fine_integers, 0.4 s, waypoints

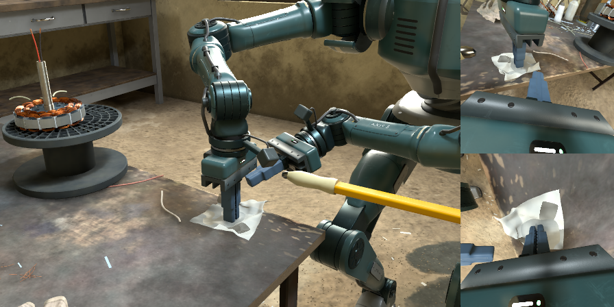R 489 -225 13, -1 -1 -100, 99 10 -1, 3. L 400 -237 42, 85 -42 -33, -45 -89 -2, 0. Camera 1075 221 432, -74 -56 -38, -60 80 -2
48902,-22456,1295,-21070,-23302,128,341,40033,-23708,4243,23064,-5668,16454,0

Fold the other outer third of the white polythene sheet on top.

48674,-22559,1060,-20981,-23115,491,2609,40050,-23718,4215,23064,-5670,16454,48
